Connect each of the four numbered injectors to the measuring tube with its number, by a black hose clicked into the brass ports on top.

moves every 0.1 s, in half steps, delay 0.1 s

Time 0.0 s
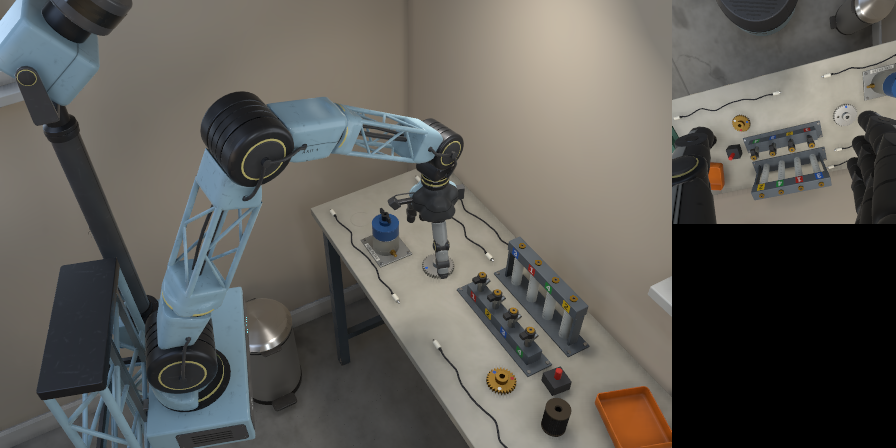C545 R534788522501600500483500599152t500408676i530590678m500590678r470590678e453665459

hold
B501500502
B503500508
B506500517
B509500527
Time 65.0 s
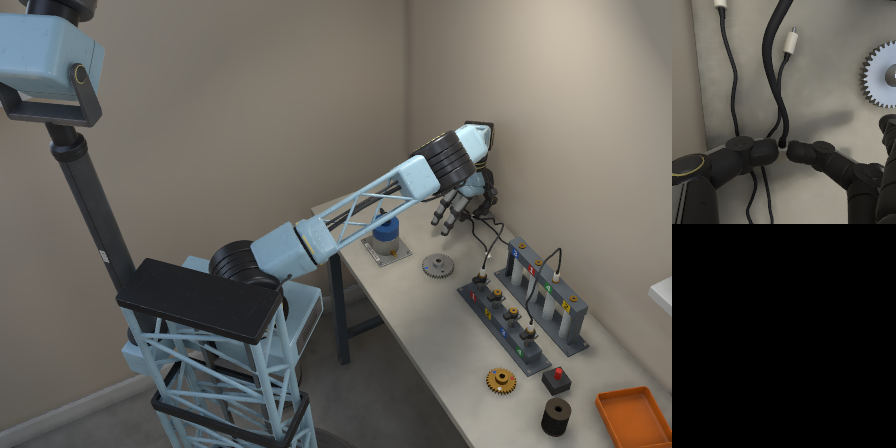C545 R573870622498598482409491460006t500482656i530607670m500512659r470607670e539747539

R503458489497492486500i500492505r500492505
R506418476495484473500e477408481
R513400454492476462500e471388467
R522410436490474458500
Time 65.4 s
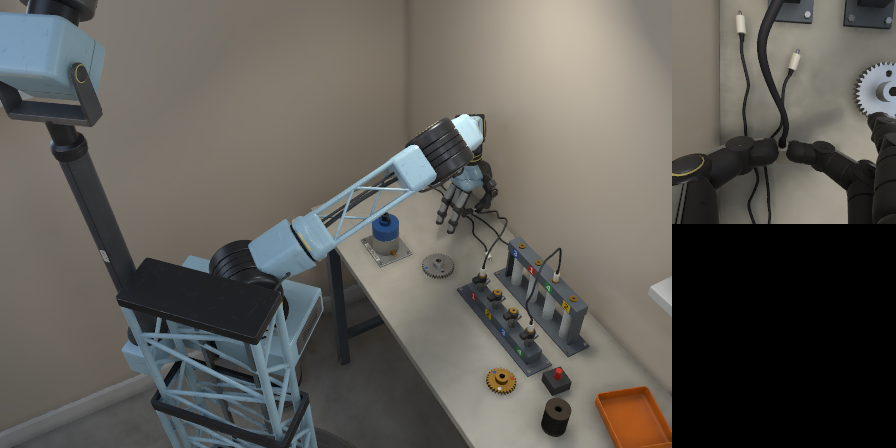C545 R575859619512597481412502453006t500483656i530599675m500512659r470599675e537737537

R532422420485472455500
R534424411482472452500
R537428403479472452500
R540432397475472454500
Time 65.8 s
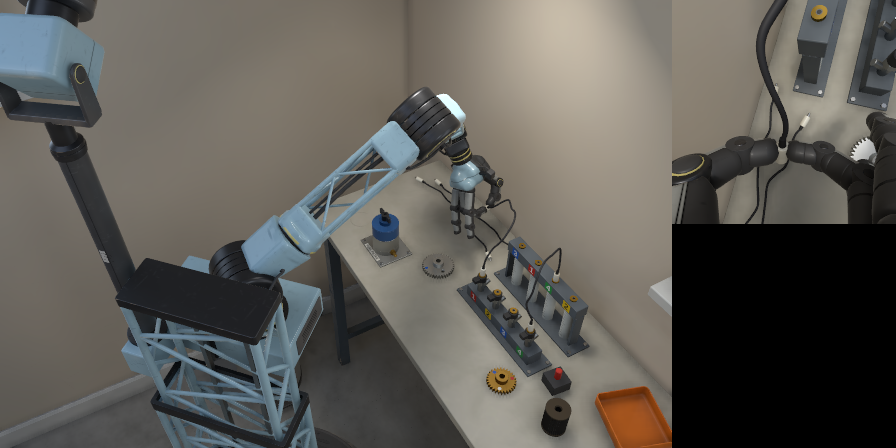C545 R582842602547586477427523435006t500483656i530598676m500512659r470598675e527714531

R540438394470472456500e453434486
R540440394469472457500e463446484
R544448390468470461500e471458484
R551454388464470466500e480468481
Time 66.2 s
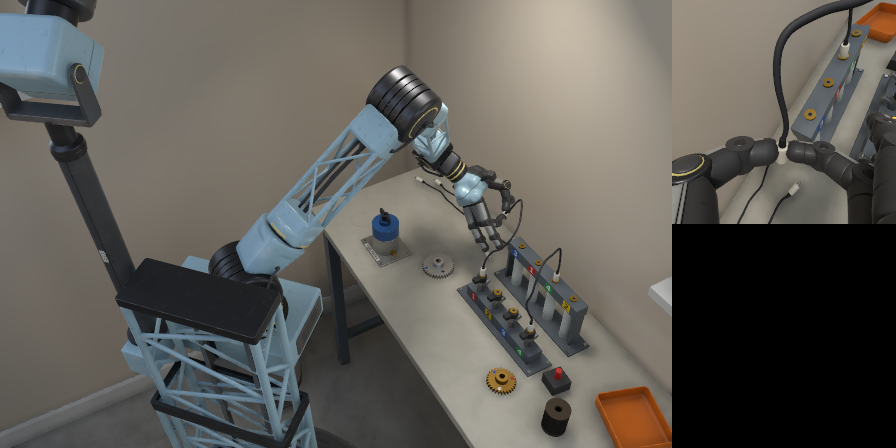C545 R590829581574562476451527417006t500483657i530598676m500512659r470598675e518699527

R555472390461472471500e495488479
R562490394460472476500
R561522412464474483500
R554556441473480491500
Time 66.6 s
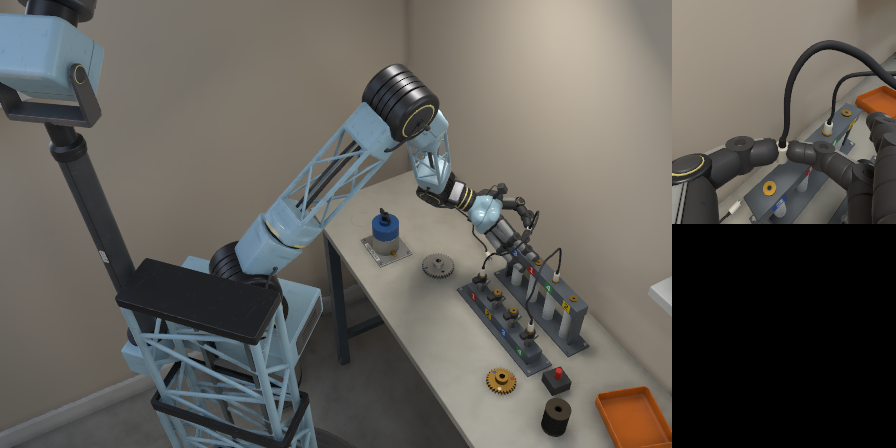C545 R603824559589541480474510404006t500483657i530598676m500512659r470598675e516694522

R536556471484490496500t500516491i500500499m500474483
R517530491493496499500
Ri500499500
R497500500i500497501
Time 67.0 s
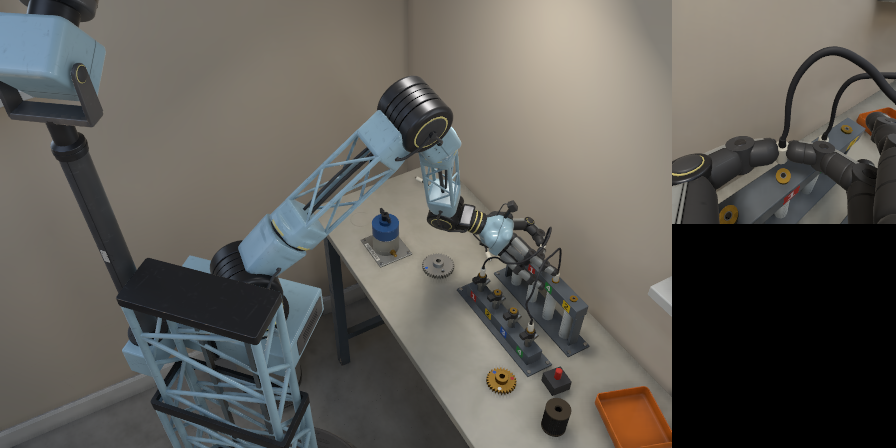C545 R609832553591537483481501402006t500483657i530597675m500512659r470598675e522702522

hold
hold
hold
R499516499t500519489m500470479
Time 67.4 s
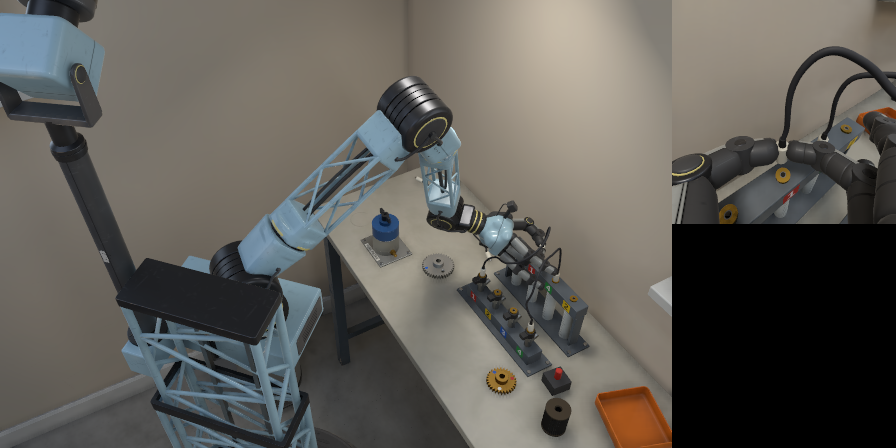C545 R609832553591537483481501402006t500483657i530595676m500512659r470598675e522702522

R498530496t500521487m500467476
R498534496t500522486m500466474
R499522499
R497518500t500522486
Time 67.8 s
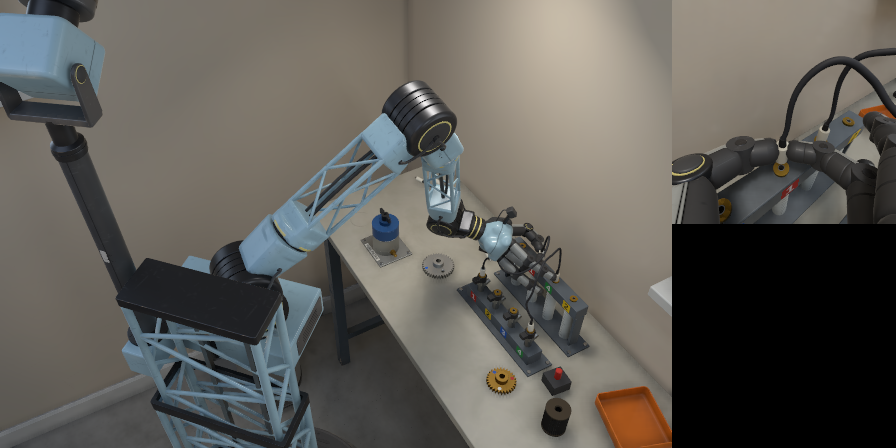C545 R609837553591537483481501402005t500483657i530595676m500512659r470598675e524705523

R500518500
R500514500
R500508500
hold
